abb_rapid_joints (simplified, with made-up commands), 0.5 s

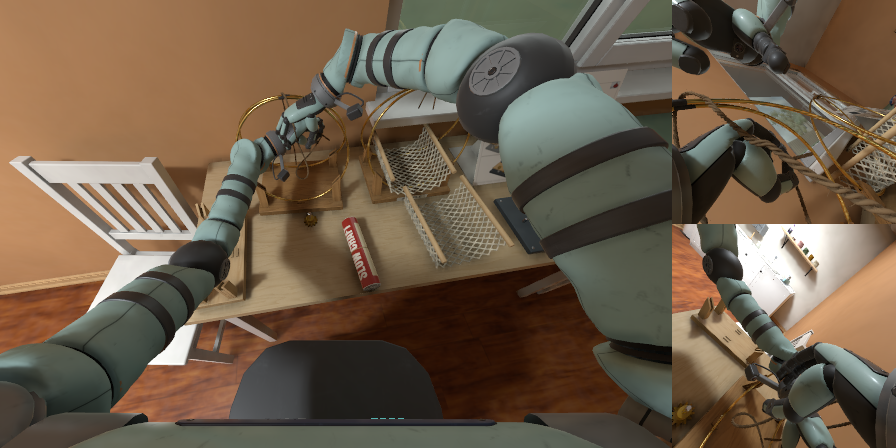R joints 113 15 -126 40 -7 69 74, 579 87 1001, -2 14 -99, -13 98 14, 31, tips 13 17 104, 18 61 105, 3 61 105. L joints 52 8 4 51 118 -56 -76, 688 39 954, 50 -71 -50, -29 41 -87, 0, tips 15 -32 91, 16 -43 92, 5 -38 53. Torso joints 245. Base. Head 0 50. Camera 134 1 1357, 54 0 -84, 0 -100 0
T_ROB_R: MoveAbsJ [113.0,14.9,-125.9,40.5,-7.3,69.0,74.4], v10, fine, tool0;
T_ROB_R: g_MoveTo 31.3;
T_ROB_R: Set_thumb [12.7,17.0,104.4];
T_ROB_R: Set_index [17.7,61.0,105.2];
T_ROB_R: Set_middle [3.0,60.7,104.9];
T_ROB_L: MoveAbsJ [52.1,7.7,3.8,51.0,117.9,-55.8,-75.8], v10, fine, tool0;
T_ROB_L: g_MoveTo 0.0;
T_ROB_L: Set_thumb [14.6,-31.7,91.0];
T_ROB_L: Set_index [16.5,-42.8,92.1];
T_ROB_L: Set_middle [5.2,-37.6,52.6];
Set_torso [244.8];
Set_base [0.0,0.0,0.0];
Set_head [0.0,50.0];

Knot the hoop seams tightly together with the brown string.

T_ROB_R: MoveAbsJ [115.4,16.8,-125.7,43.3,-7.3,69.0,75.2], v40, fine, tool0;
T_ROB_R: g_MoveTo 31.1;
T_ROB_R: Set_thumb [12.6,17.0,104.7];
T_ROB_R: Set_index [17.7,61.2,105.1];
T_ROB_R: Set_middle [3.0,60.9,104.9];
T_ROB_L: g_MoveTo 0.5;
T_ROB_L: Set_thumb [15.8,-39.9,87.0];
T_ROB_L: Set_index [17.2,-35.5,87.7];
T_ROB_L: Set_middle [5.2,-37.1,53.0];
